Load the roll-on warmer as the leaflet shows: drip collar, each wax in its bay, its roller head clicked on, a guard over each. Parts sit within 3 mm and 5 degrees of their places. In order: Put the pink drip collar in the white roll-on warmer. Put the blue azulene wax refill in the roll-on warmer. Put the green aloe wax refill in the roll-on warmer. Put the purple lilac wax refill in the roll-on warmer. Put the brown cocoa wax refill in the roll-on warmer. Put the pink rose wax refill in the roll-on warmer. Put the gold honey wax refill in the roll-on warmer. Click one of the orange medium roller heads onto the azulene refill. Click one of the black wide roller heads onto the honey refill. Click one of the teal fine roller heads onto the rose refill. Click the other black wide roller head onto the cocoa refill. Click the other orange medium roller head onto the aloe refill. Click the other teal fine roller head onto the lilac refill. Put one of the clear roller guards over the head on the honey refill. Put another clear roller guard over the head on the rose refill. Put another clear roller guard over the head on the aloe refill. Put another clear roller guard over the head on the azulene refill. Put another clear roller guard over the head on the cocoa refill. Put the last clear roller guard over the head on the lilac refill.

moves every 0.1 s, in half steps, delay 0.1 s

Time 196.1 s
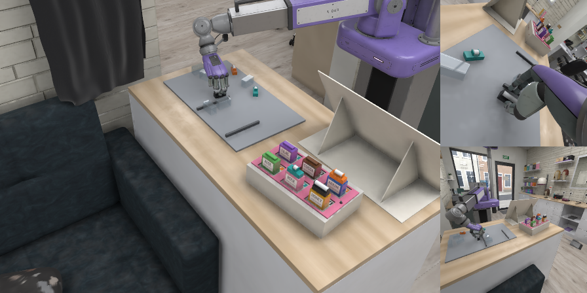C541 R505736609500600500546500411024t515528622i523567623m506567623r492532579l482532571e513682635

hold
Rt500501500i500501500m500499500
Rt500505500i500498500m500496500
Rm500496500
Rm500496500
Rt500503500i500498500m500496500
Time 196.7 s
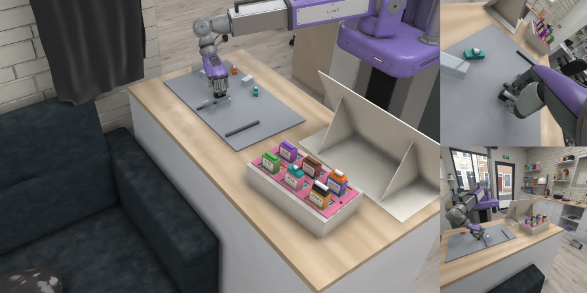C541 R505736609500600500546500411018t515532622i523566623m506564623r492532579l482532571e513682635

Rt500503500i500498500m500496500
Rt500503500i500498500m500496500
Rt500503500i500497500m500496500
Rt499503500m500495500
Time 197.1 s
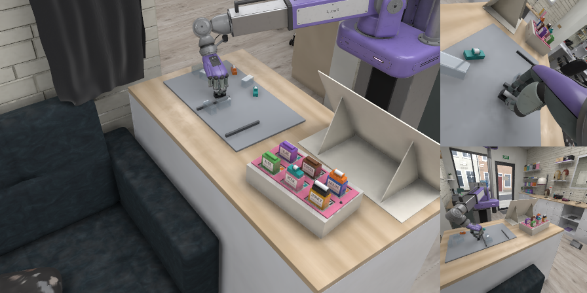C541 R505736609500600500546500411012t516535622i523564623m506560623r492532579l482532571e513682635

Rt499498500i500497500m500501500
Ri500497500
hold
Ri500496499
